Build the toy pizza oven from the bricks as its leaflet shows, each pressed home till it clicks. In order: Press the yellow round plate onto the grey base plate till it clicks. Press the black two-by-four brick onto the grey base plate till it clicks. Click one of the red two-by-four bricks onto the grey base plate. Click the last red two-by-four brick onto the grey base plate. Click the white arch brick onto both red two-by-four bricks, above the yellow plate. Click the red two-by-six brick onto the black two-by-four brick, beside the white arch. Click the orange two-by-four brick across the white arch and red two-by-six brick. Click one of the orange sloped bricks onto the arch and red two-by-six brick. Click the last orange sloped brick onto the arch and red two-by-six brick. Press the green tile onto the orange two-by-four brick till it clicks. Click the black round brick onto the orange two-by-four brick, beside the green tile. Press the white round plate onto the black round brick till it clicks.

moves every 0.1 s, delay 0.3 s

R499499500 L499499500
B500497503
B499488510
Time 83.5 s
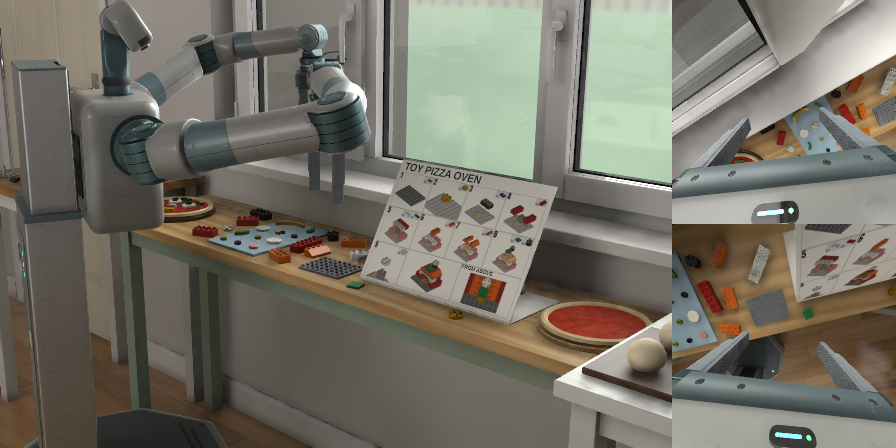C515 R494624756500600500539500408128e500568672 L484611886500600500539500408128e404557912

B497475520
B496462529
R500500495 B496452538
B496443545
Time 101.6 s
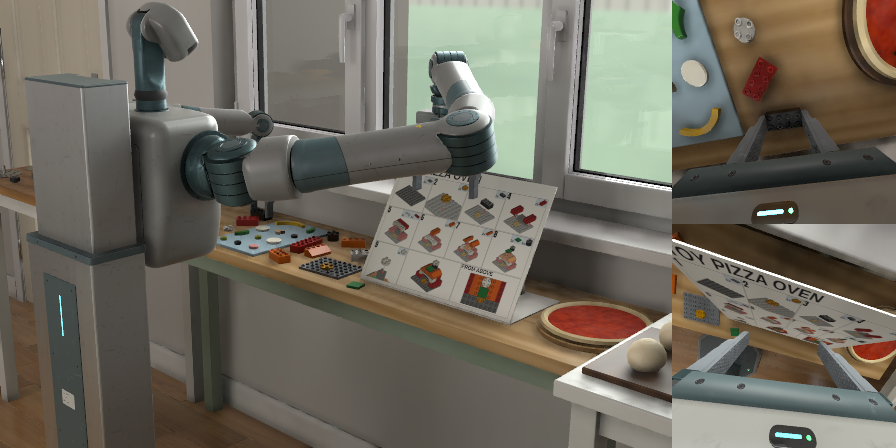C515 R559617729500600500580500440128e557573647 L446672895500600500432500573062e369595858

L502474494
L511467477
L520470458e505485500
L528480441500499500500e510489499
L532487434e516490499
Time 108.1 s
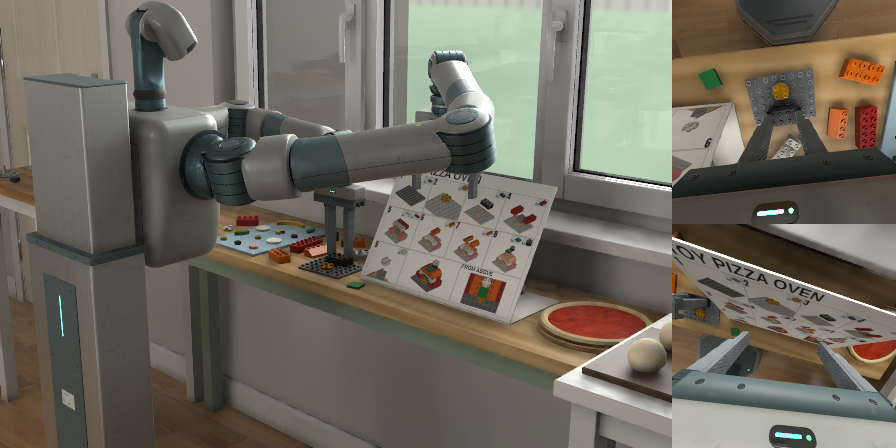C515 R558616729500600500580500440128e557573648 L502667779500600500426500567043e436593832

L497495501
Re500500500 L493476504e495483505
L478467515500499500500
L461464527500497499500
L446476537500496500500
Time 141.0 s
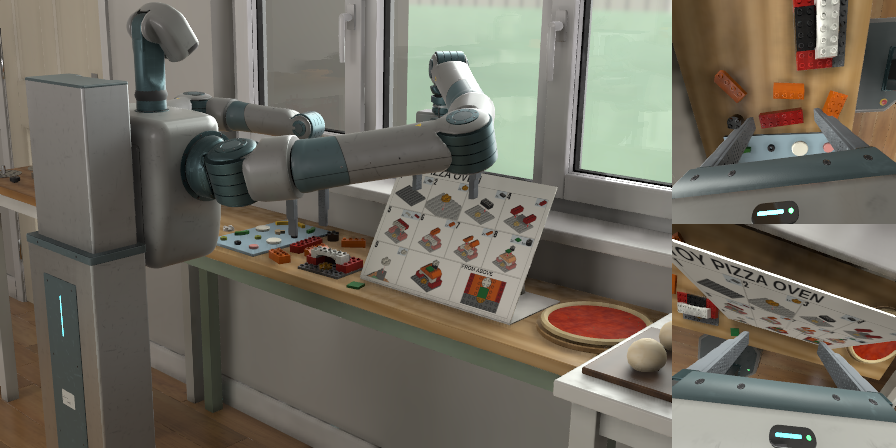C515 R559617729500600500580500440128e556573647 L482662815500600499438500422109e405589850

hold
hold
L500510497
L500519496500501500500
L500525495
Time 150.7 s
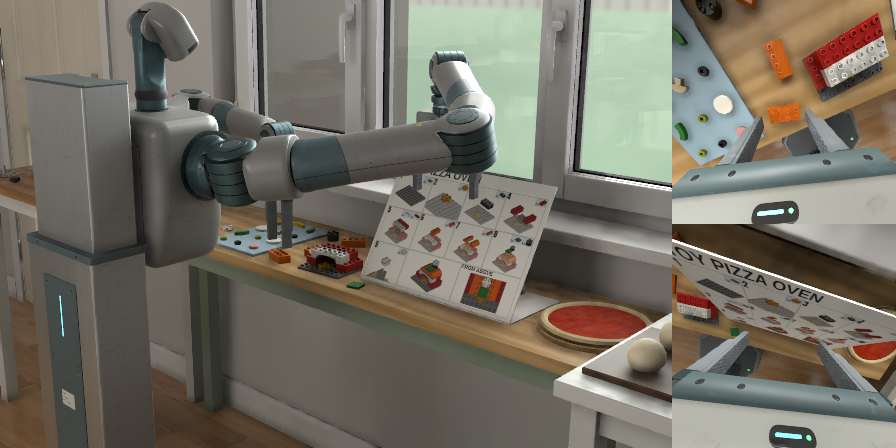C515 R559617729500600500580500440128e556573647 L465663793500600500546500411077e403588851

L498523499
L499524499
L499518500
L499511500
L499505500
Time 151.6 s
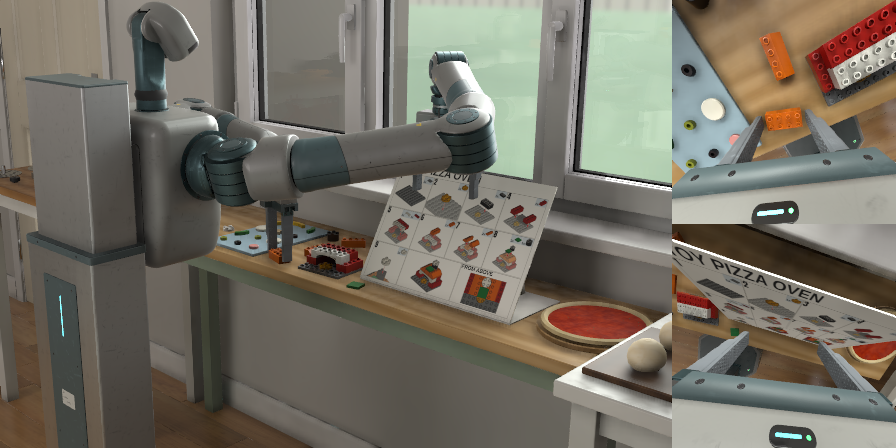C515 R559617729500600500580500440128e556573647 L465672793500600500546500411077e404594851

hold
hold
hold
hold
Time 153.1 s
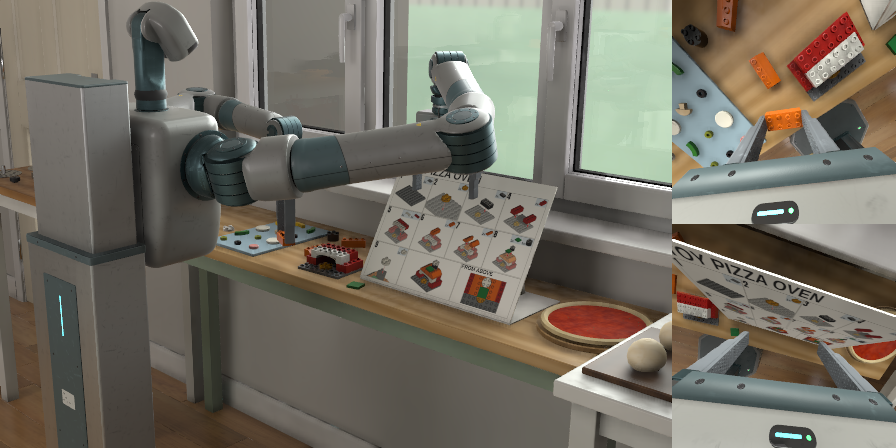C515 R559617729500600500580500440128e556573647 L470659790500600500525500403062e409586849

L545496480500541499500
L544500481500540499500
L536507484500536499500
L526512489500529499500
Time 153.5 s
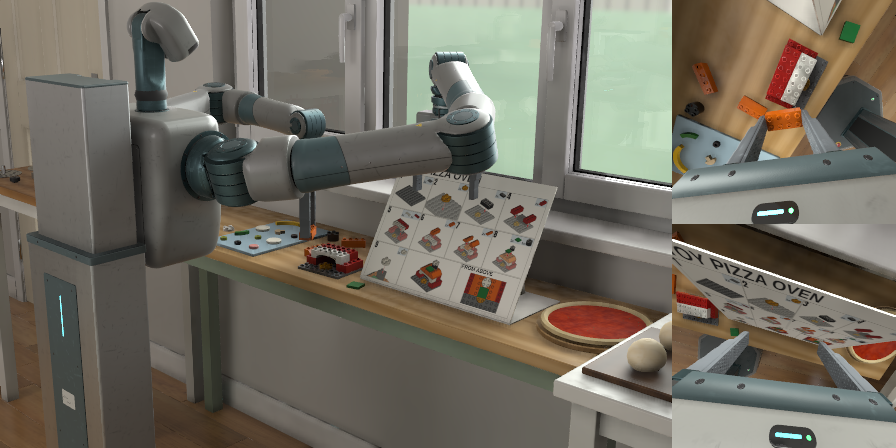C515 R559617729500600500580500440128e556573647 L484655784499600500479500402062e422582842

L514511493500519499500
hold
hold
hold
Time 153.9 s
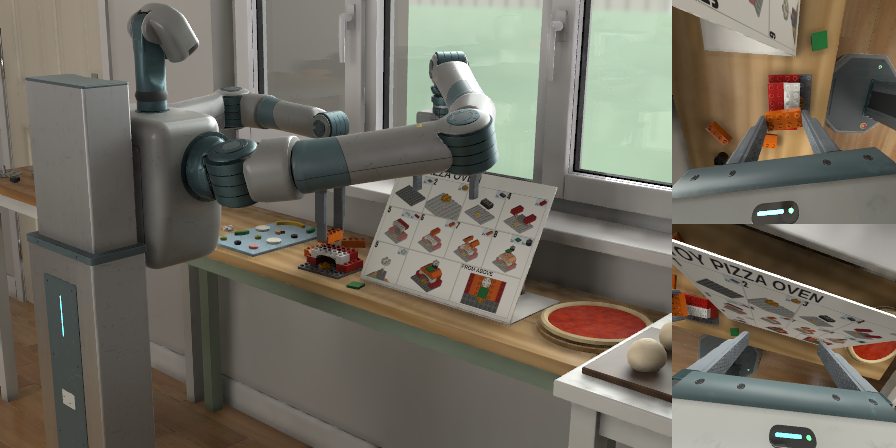C515 R559617729500600500580500440128e556573648 L497656779499600500442499419062e433585834

hold
hold
L499500498500501500500
L498502496
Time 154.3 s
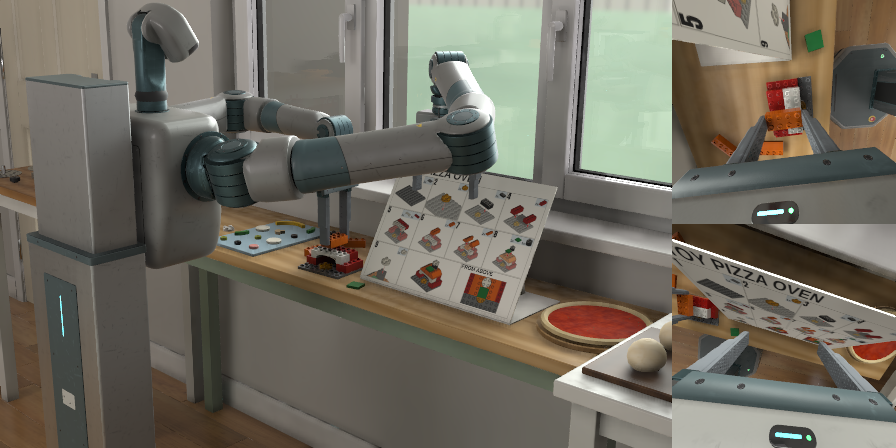C515 R559617729500600500580500440128e556573648 L499658778500600500435500424062e434586833

L498503495
L498504497
L499504499
L499505500
L499505500
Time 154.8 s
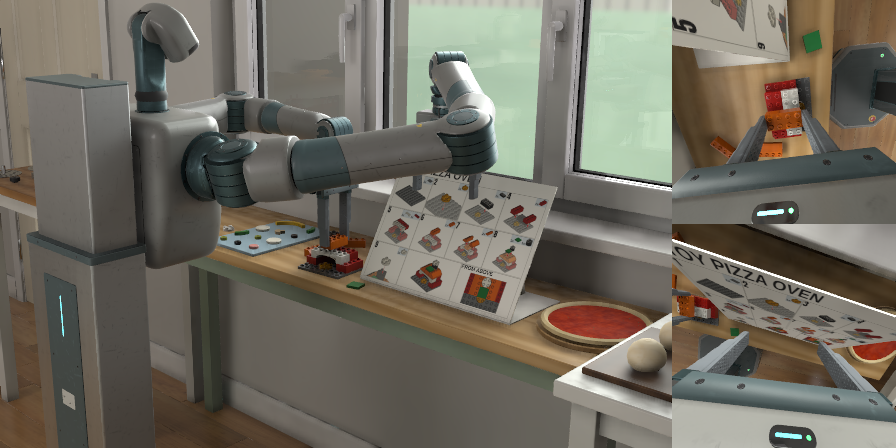C515 R559617729500600500580500440128e556573647 L499659777500600500434500424062e435587833

L499505500
hold
hold
hold
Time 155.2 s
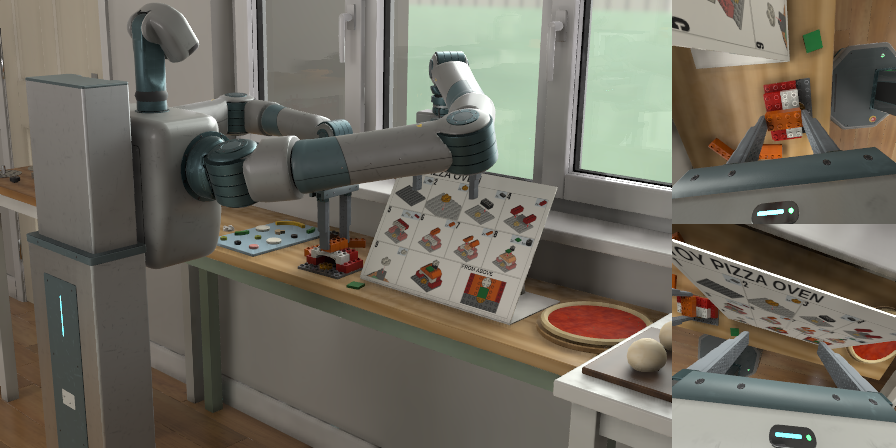C515 R559617729500600500580500440128e556573647 L499660777500600500435500424062e435588833

L499503500500500500510
L499503500500500500508
L499498500
L498482500
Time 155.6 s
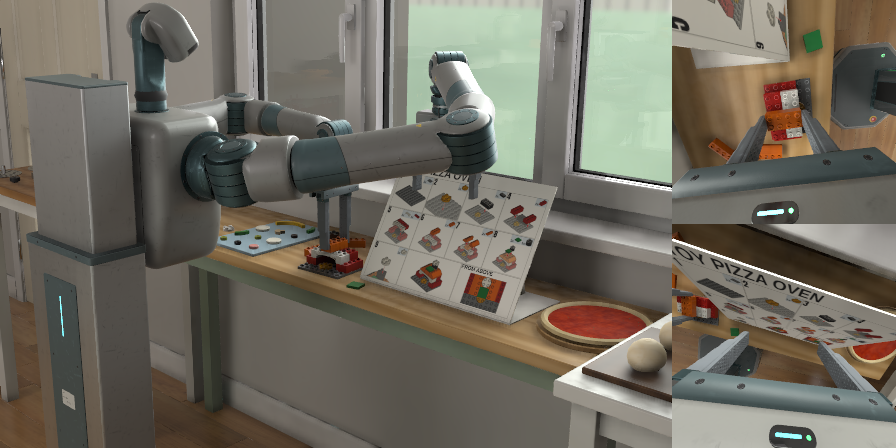C515 R559617729500600500580500440128e556573648 L499660777500600500435500424067e435588833

L498469500
L498472500e500482499
L498485500500500500472
L499499500
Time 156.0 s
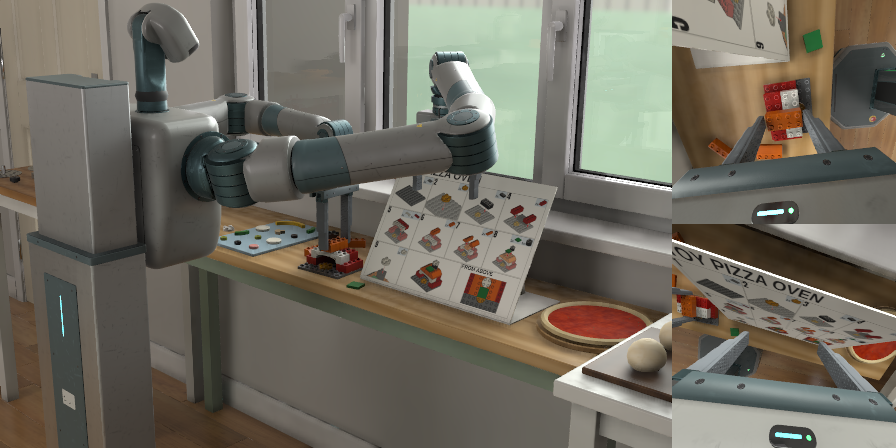C515 R559617729500600500580500440128e556573648 L499659777500600500434500424070e435588833

L499507500
L499512500
L499516500
L499517500
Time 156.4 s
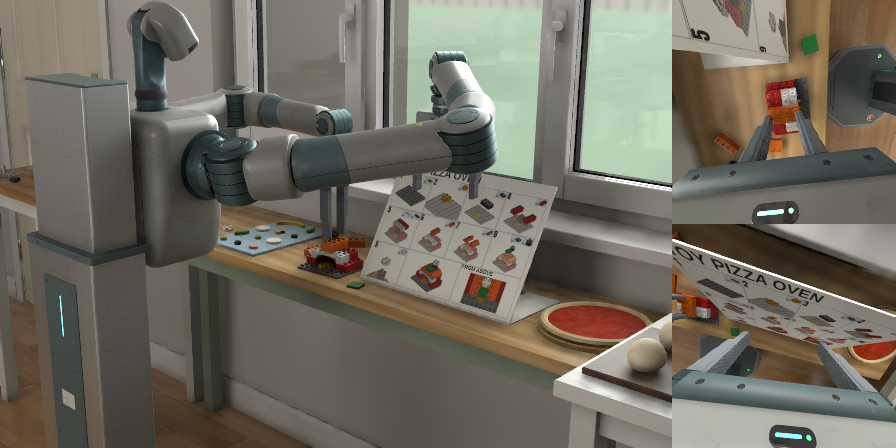C515 R559617729500600500580500440128e556572647 L499654777500600500435500424042e435583833

L499518500
L499519500
hold
hold
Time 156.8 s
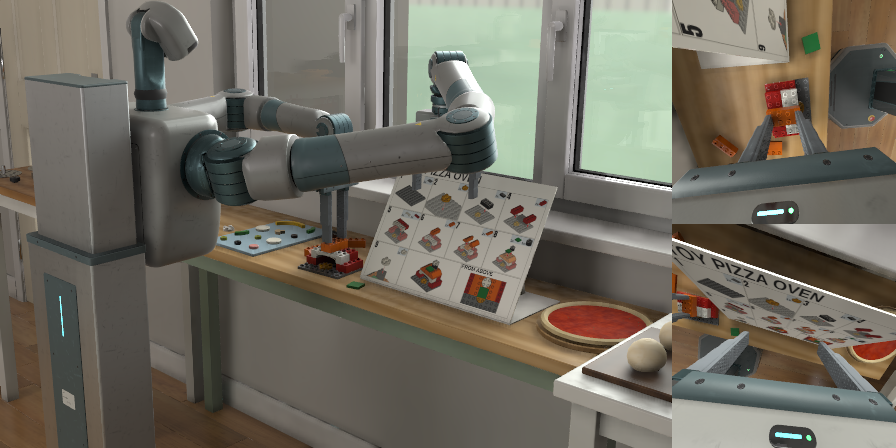C515 R558616729500600500580500440128e556572647 L499657777500600500435500424042e435585833

hold
L499497501
L499480504500501500500
L504473520501507501500
L508472539502514502500
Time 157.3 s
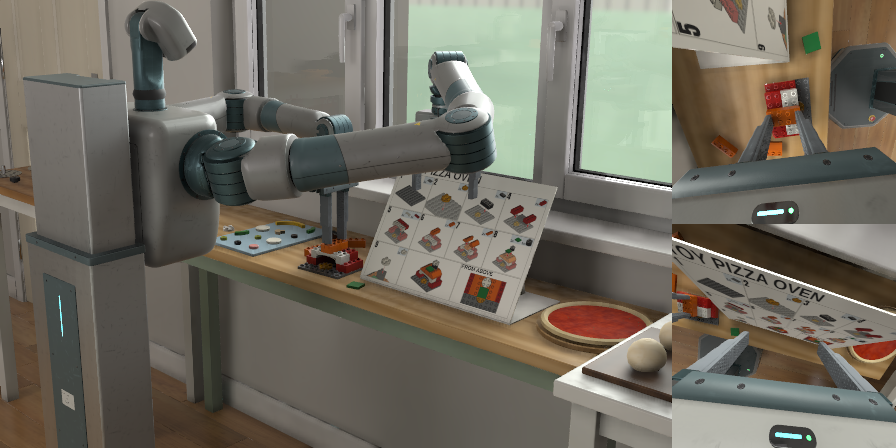C515 R558617729500600500580500440128e556573648 L499657777500600500435500424042e435586833

L512486555504523503500e494490504
L514500564506531504535e496496503
L517509568507536504500
L517514568508538504500
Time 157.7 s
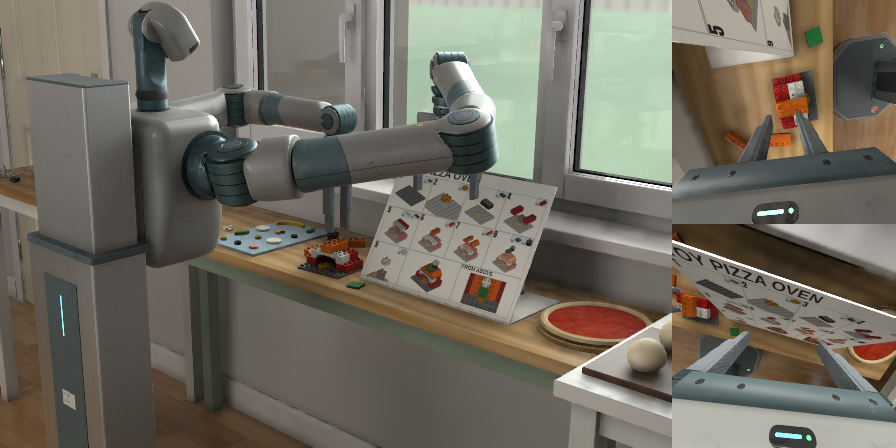C515 R559617729500600500580500440128e556573648 L501651784498600501428500430042e434582833

L517518567509538503500
L516521564510537502500
L514524553509533501500
L510524539507527500500
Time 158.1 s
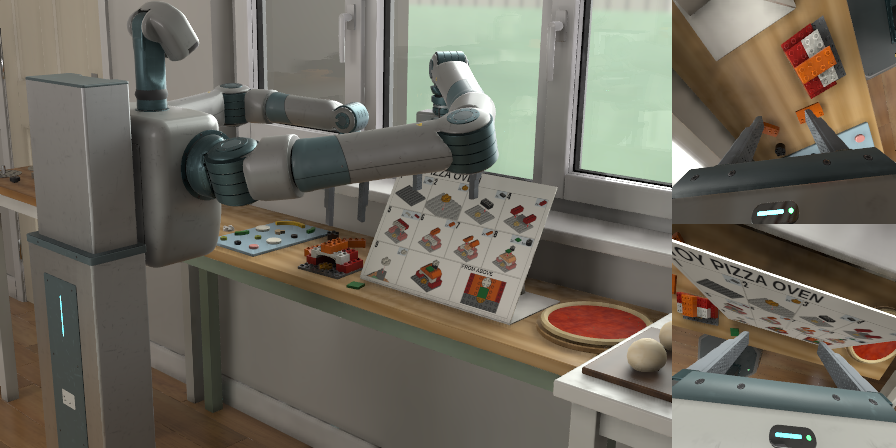C515 R559617729500600500580500440128e556572647 L507654805496599509407499463077e432582835

L506518523505518500500
hold
L500503503
hold
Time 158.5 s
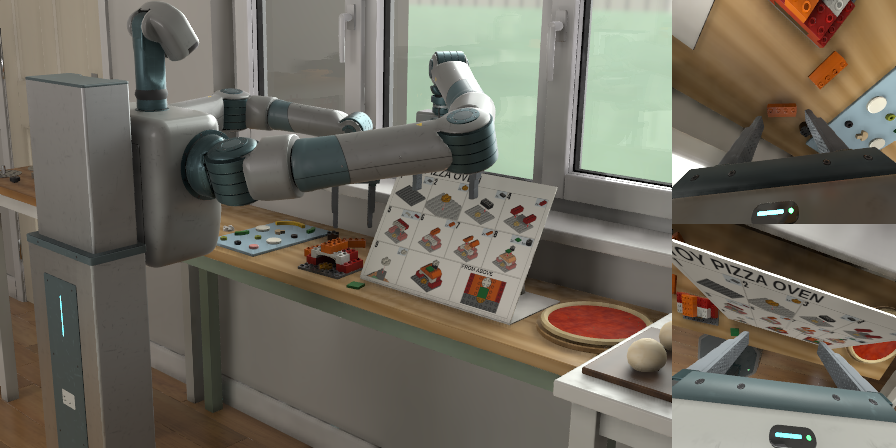C515 R559617729500600500580500440128e556572647 L511661822499598519400499497077e431586835

L499500499500500499500
hold
L499505500500502499500e502500499
L499516499500505500500e502508499
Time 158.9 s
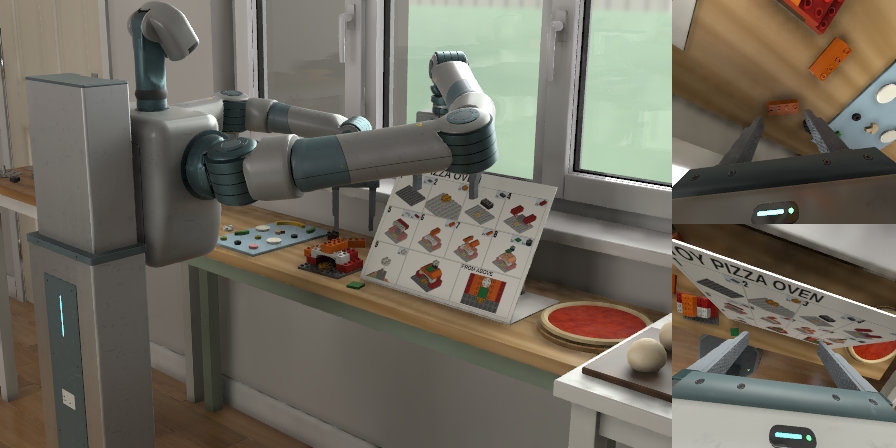C515 R559617729500600500580500440128e556572647 L512663823500598521400499502077e431587836

L498524499500506500500e500513500
L499525498
L499520499
L499511500
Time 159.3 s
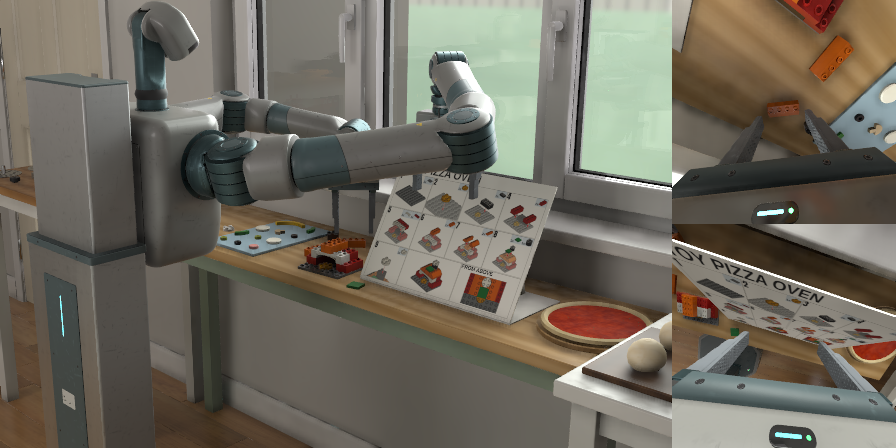C515 R559617729500600500580500440128e556572647 L512665823501598521400500505077e431587836

hold
hold
hold
L499499500500501500473
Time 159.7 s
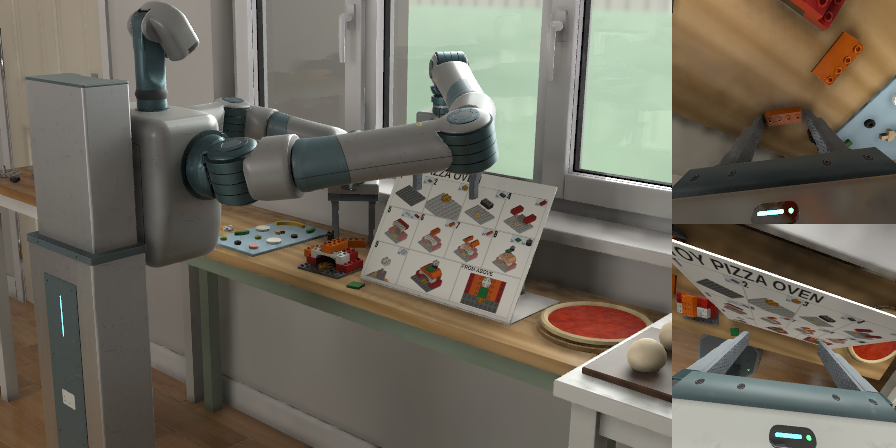C515 R559617729500600500580500440128e556572647 L512672823501598520400500508077e431591836

hold
hold
hold
hold
hold
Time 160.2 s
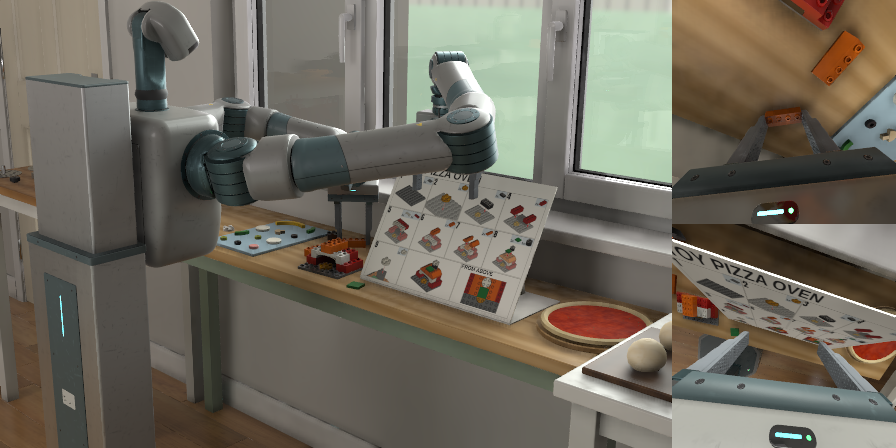C515 R559617729500600500580500440128e556572647 L512672823501598520400500509062e431591836

L498488499
L497477497500498499500
L492465486500492499500
L485462472500485500500
L478463458500475500500e508478493
L474468450500467501500e511480490
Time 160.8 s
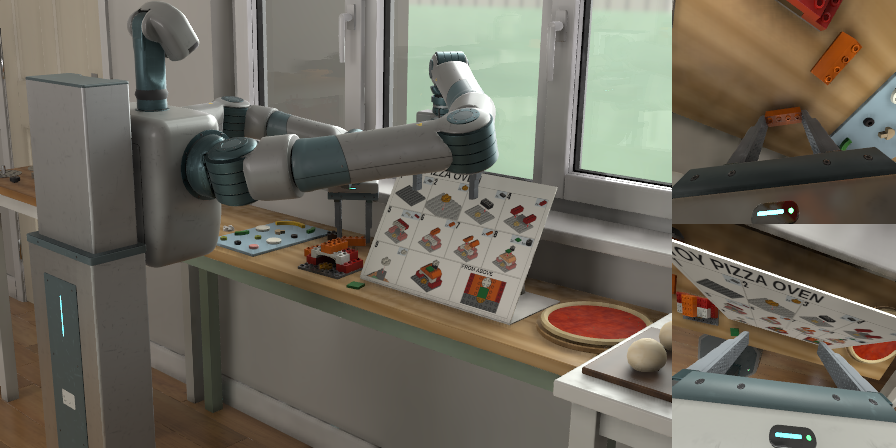C515 R559617729500600500580500440128e556572647 L512670823502598520400500509062e431590836

L471473445500461501500e513482488
L470478443499459501500
L470481442499458501500
L470486442499459501500
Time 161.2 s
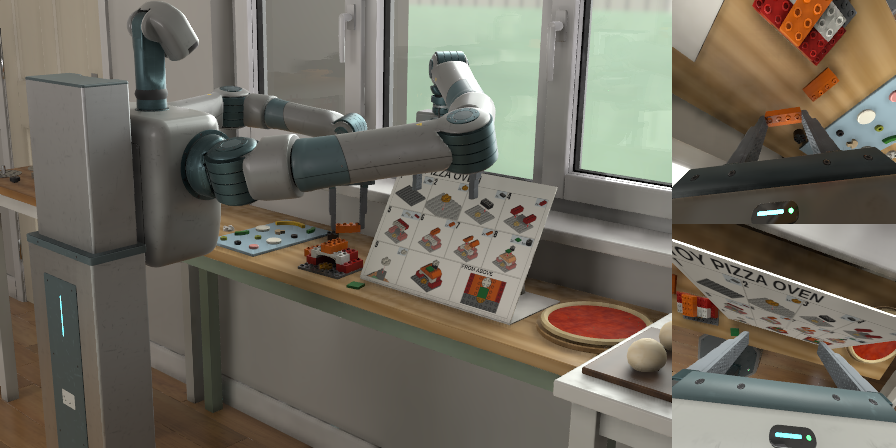C515 R559617729500600500580500440128e556572647 L506658812498598521401501486062e431583835

L474495450499463501500
L479503461499470501500
L487506476499481501500
hold
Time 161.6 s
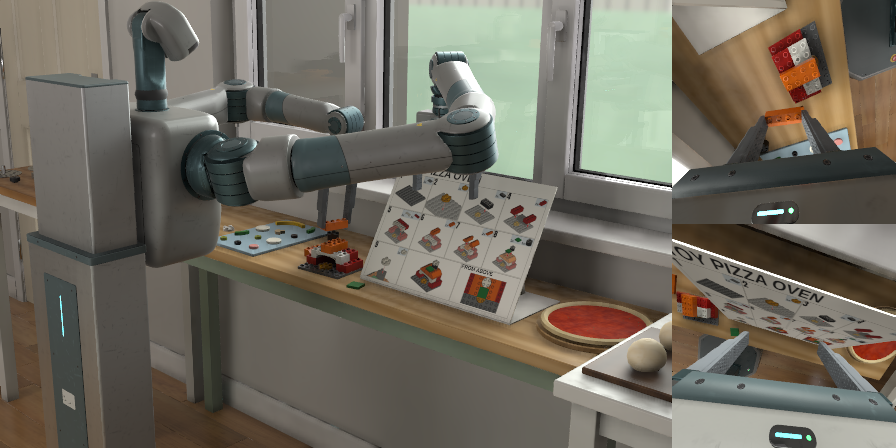C515 R559617729500600500580500440128e556572647 L497652794489598517417501444062e435579832

hold
L499500499500499500500
L499499500
hold
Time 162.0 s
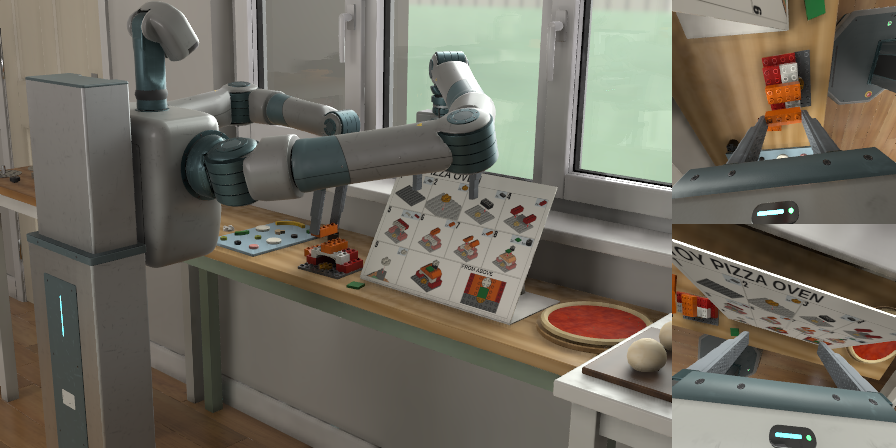C515 R559617729500600500580500440128e556572647 L492653784484598513435500424062e438581830

L499494500
L499486500
L499482499
L499486497500501500500
L499497496
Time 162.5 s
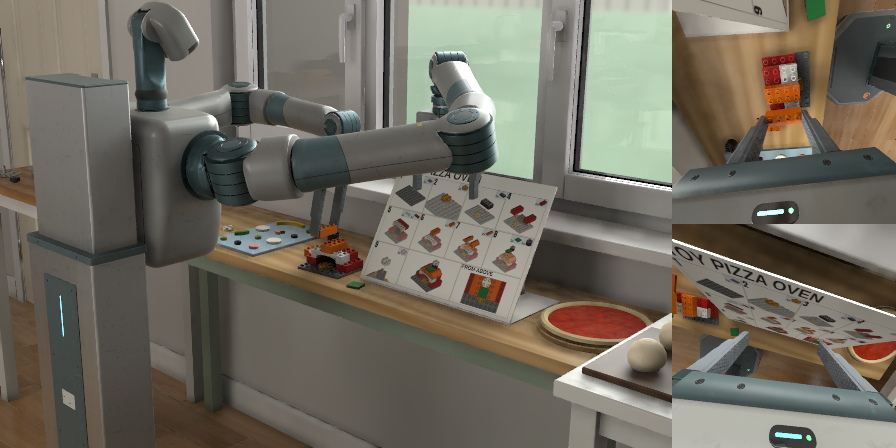C515 R559617729500600500580500440128e556572647 L492652784484598513436500423062e438581829

L499511496500502500500e503505498
L499516497
hold
hold
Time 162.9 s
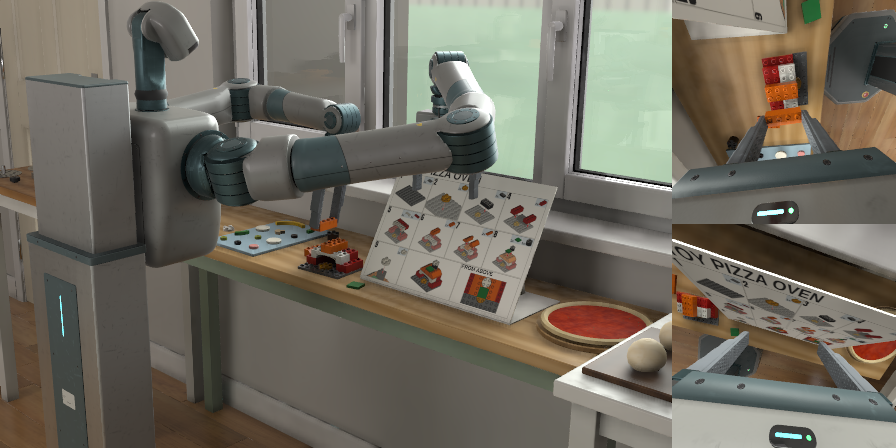C515 R559617729500600500580500440128e556572647 L492649783484598513435500424062e438578829

L499501500
hold
hold
L499507500
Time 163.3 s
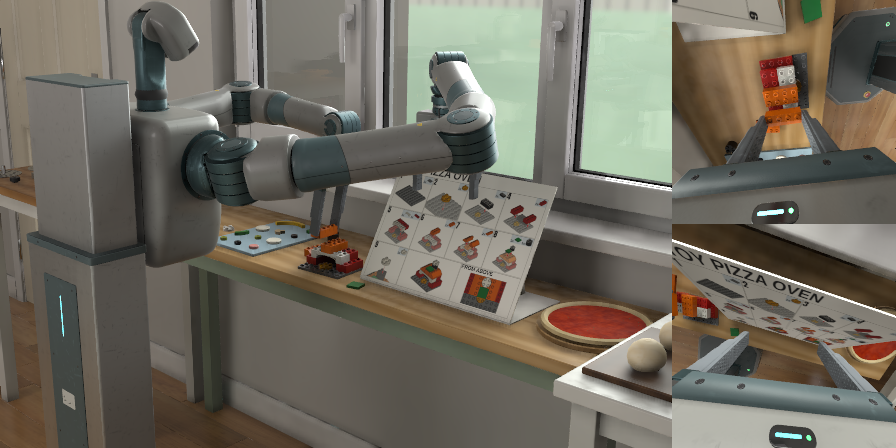C515 R559617729500600500580500440128e556572647 L492653782484598513434500425062e439580829

L499513500
L499516499
L499514499
L499510499
L499507499
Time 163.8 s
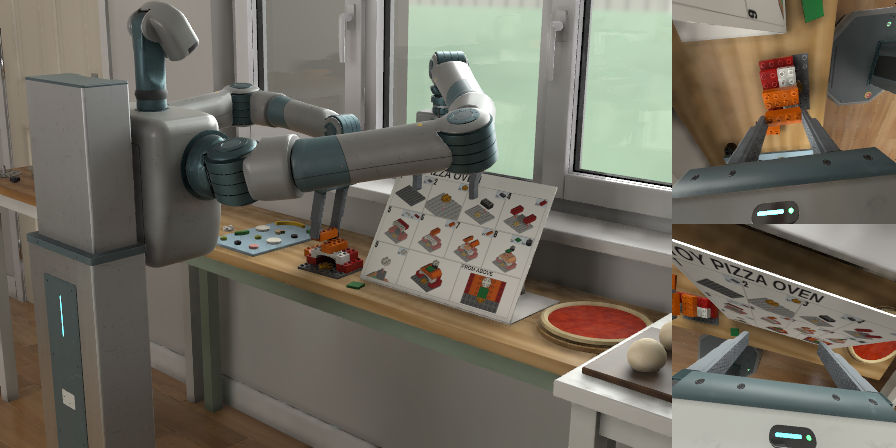C515 R559617729500600500580500440128e556572647 L493656783484598513434500425062e439581829

L499506500
L499505500
L499505500
L499504500
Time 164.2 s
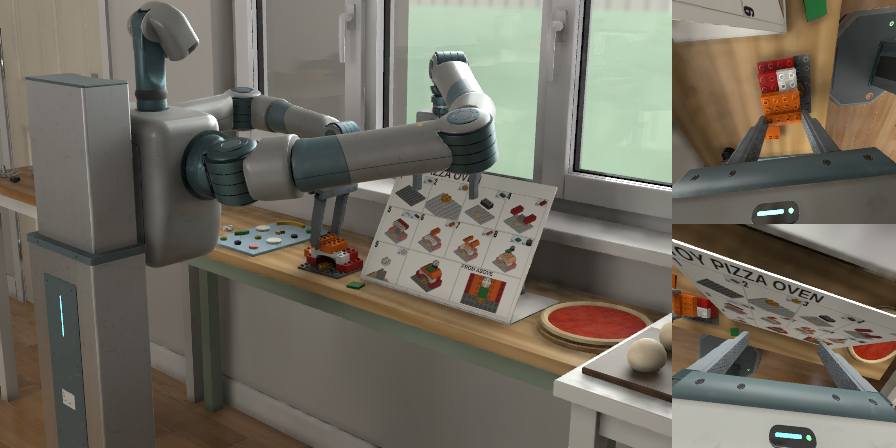C515 R559617729500600500580500440128e556572647 L493659782484598513434500425062e439584829

hold
hold
L499504500500500499510
L499504500500500499508
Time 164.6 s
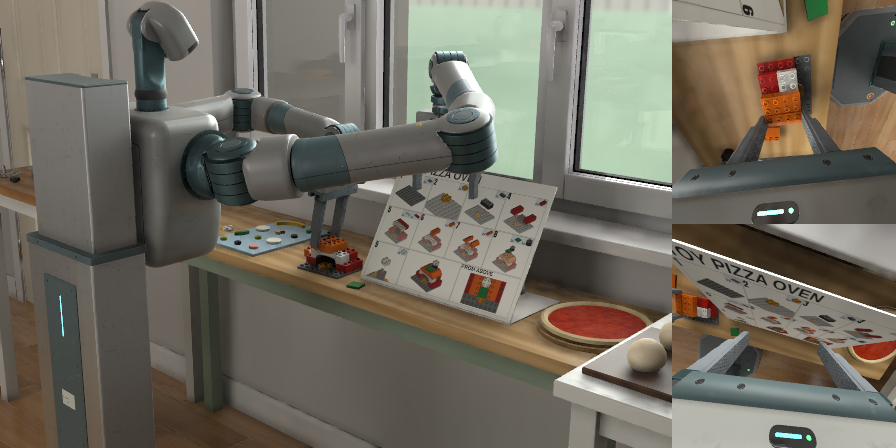C515 R559617729500600500580500440128e556572647 L493660782484598514434500425062e439585829

L498499500
L497482501498500498500
L496469502496500496500
L494472504494500493500
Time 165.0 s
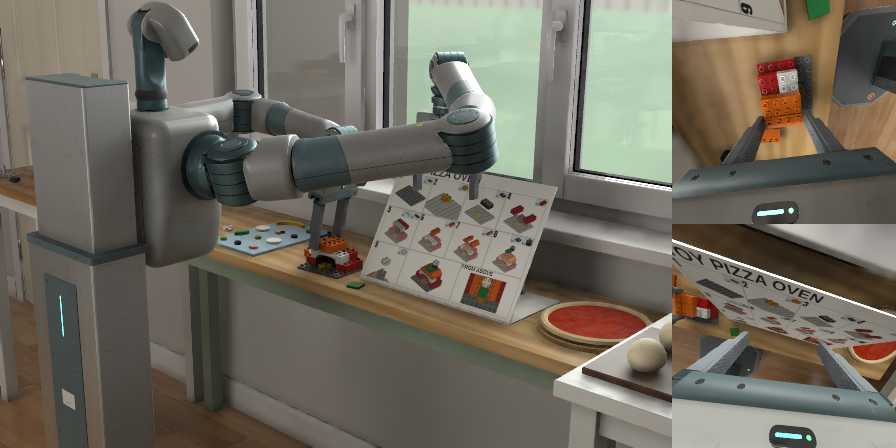C515 R559617729500600500580500440128e556573647 L493662782484598514434500425070e439586829

L493486505492500491472
L494500505491500490500
L496508503491500490500
L497515501493500492500
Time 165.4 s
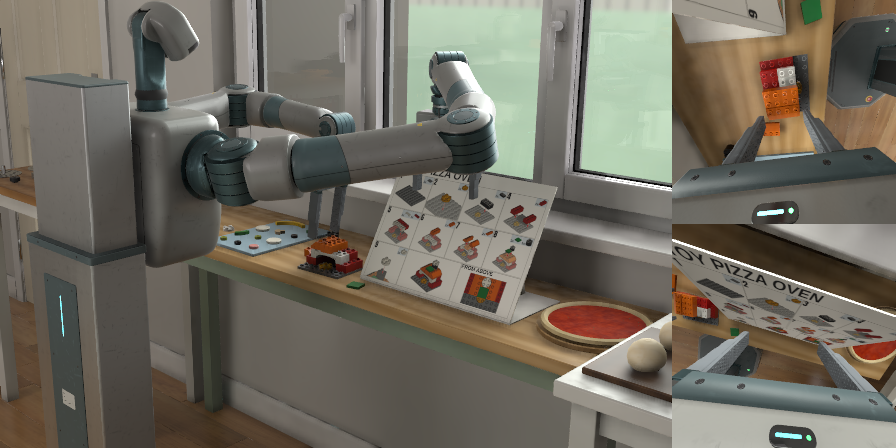C515 R559617729500600500580500440128e556572647 L492654783489599510434500425056e436582831

L498519500e488515509
L499520499
L499518500
L499519500
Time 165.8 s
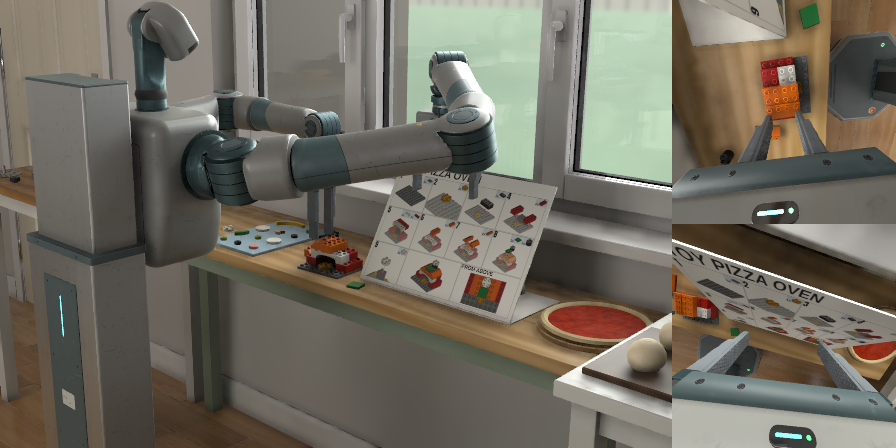C515 R559617729500600500580500440128e556572647 L491657784499600501434500425042e427586838

L499517500
hold
hold
L499498500
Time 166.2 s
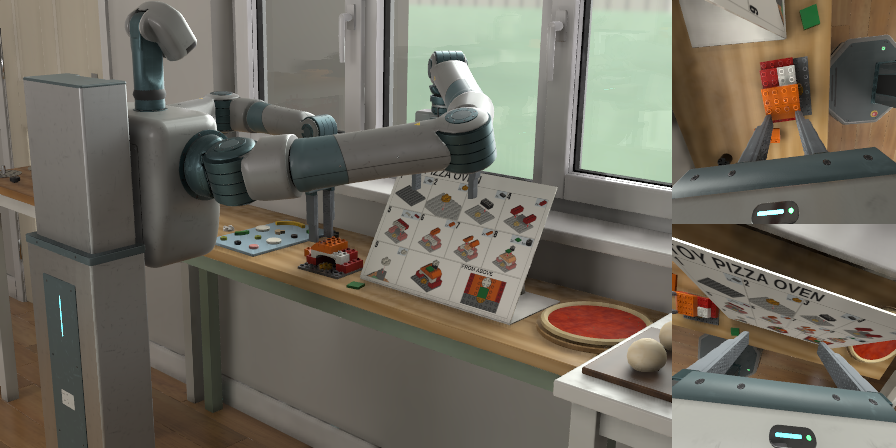C515 R558616729500600500580500441128e556573647 L491658784501600499434500425042e425588840

L498483503
L496478516501502501500
L494479532501504501500
L491497545500507500500
L491516550500509500535
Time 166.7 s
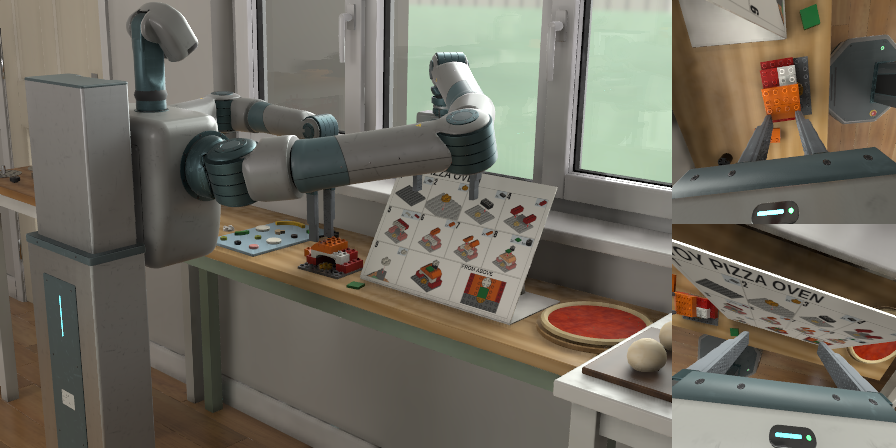C515 R559617729500600500580500440128e556573648 L491657785500600499434500425042e426588840

L493529541500509500500
L496531528501508500500
L498522514
L498512506
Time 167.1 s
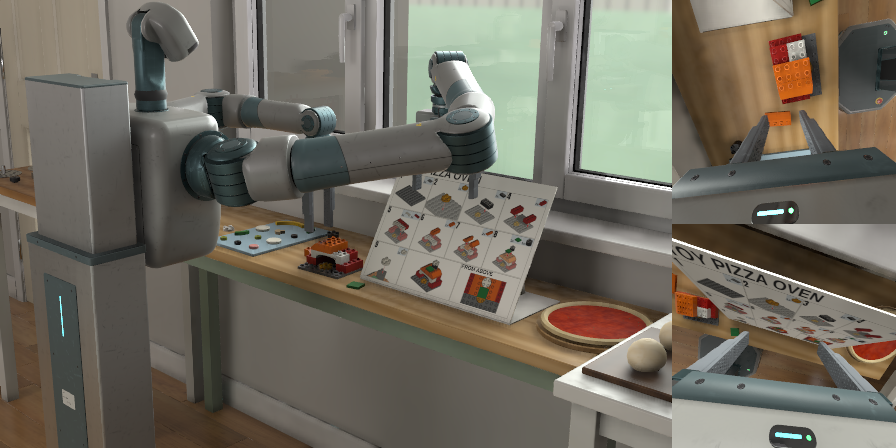C515 R558617729500600500580500440128e556573647 L489656798500600499429500430072e419587844

hold
hold
hold
L499499500
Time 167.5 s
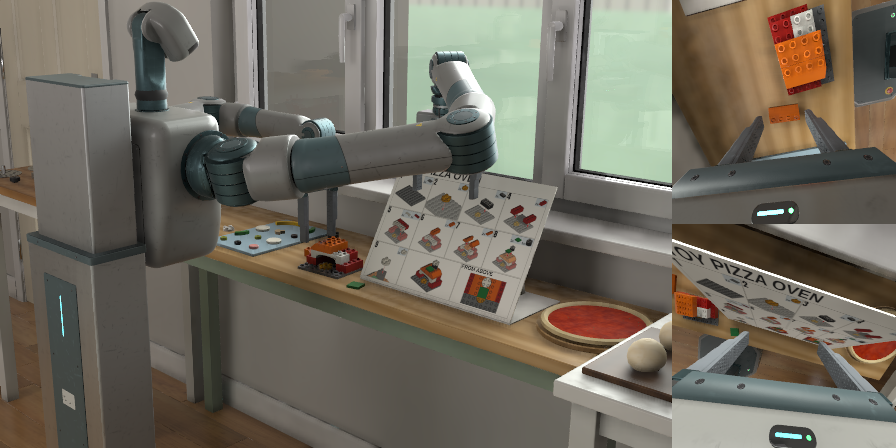C515 R559617729500600500580500440128e556573647 L488663803500600500425500434077e415592846

L499504500e500501500
L499514500e500507500
L499522500e501513499
L499524500e501515499
L499518500e501511499
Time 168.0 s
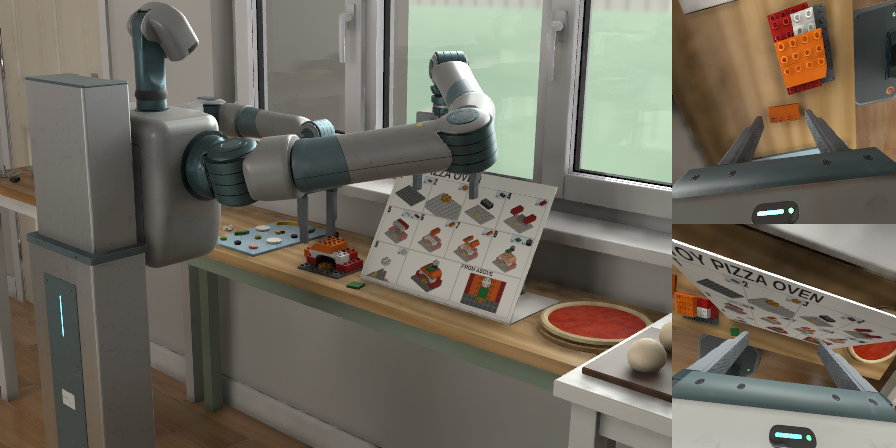C515 R559617729500600500580500440128e556573647 L488664803500600500425500434077e415592846

L499511500
L499505500
hold
hold
